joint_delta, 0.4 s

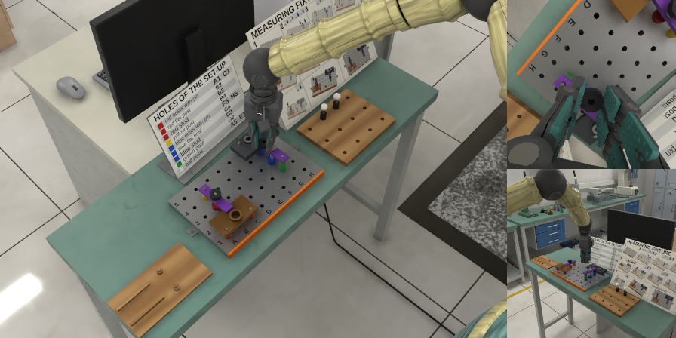R joints 118 35 35 90 -63 -55 -84, 819 -303 146, 0 0 -100, 87 49 0, 25. Torso joints 767. Camera 166 344 1212, 45 -42 -79, -71 -71 -3

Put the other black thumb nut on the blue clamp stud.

R481529515483478489276475
